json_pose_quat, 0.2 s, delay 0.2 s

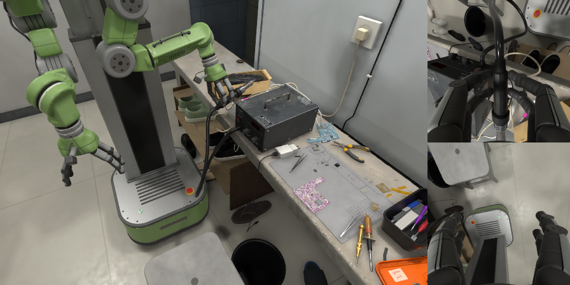R 325 -183 133, 3 2 -100, -19 -98 -3, 126, tips 18 -74 147, 18 74 147, -18 74 147, -18 -74 147. L 155 324 118, 34 17 -92, -92 -16 -37, 24, tips 19 22 146, 18 -17 146, -18 -17 146, -18 25 146. Camera 916 -62 673, -68 30 -67, 43 90 -4
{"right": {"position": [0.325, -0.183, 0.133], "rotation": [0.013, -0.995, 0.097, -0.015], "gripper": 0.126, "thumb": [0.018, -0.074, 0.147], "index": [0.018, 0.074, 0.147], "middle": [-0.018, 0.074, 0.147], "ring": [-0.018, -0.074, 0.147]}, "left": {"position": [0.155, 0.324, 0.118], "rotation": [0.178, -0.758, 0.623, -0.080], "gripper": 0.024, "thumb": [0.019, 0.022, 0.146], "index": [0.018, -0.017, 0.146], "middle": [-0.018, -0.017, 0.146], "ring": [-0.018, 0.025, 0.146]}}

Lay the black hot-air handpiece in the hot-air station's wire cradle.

{"right": {"position": [0.324, -0.183, 0.133], "rotation": [0.012, -0.995, 0.097, -0.015]}, "left": {"rotation": [0.177, -0.757, 0.624, -0.078], "gripper": 0.031, "thumb": [0.019, 0.027, 0.146], "index": [0.018, -0.024, 0.146], "middle": [-0.018, -0.024, 0.146], "ring": [-0.018, 0.029, 0.146]}}
